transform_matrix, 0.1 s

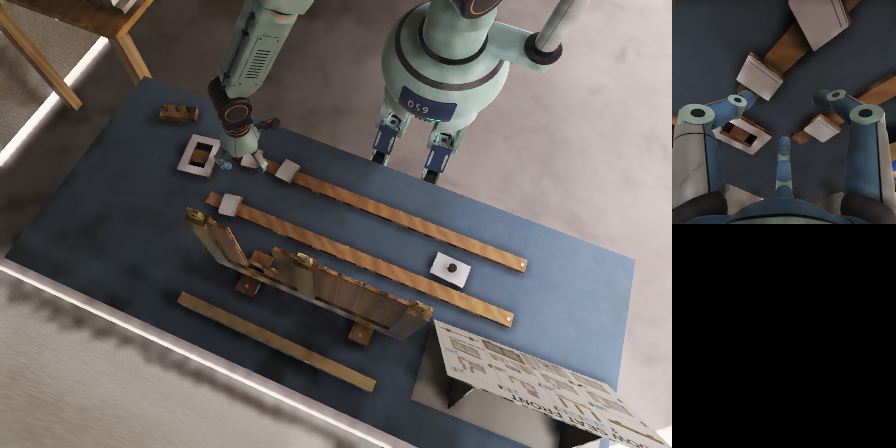R 376 -382 87, -2 -7 -100, 96 28 -4, 73, tips 0 -45 146, 39 22 147, -39 22 146. Base. Camera 822 27 1026, -36 -12 -92, -38 92 3
matrix: -0.282 0.959 -0.022 0.376 0.958 0.280 -0.067 -0.382 -0.058 -0.040 -0.998 0.087; gripper: 0.073; thumb: 0.000 -0.045 0.146; index: 0.039 0.022 0.147; middle: -0.039 0.022 0.146
base: 0.000 0.000 0.000

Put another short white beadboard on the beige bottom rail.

matrix: -0.164 0.986 -0.028 0.368 0.987 0.163 -0.005 -0.390 0.000 -0.028 -1.000 0.073; thumb: 0.000 -0.044 0.147; index: 0.039 0.023 0.147
